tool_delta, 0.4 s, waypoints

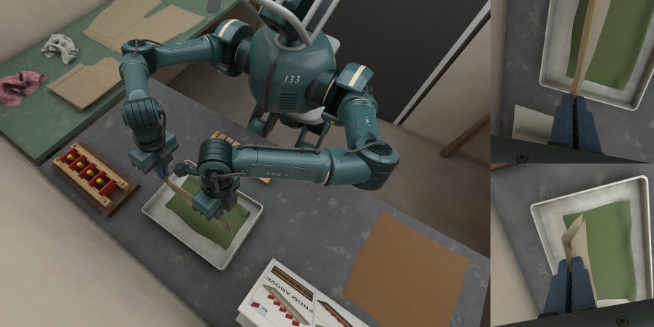R -249 577 301, -10 98 -15, 56 18 81, 3. L -91 574 187, -11 98 -16, 56 19 80, 2. Base. Camera 1576, -3 87 49, 100 4 0

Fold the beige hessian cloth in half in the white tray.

R500458522505500500497 L500458522505501500503 B500500500
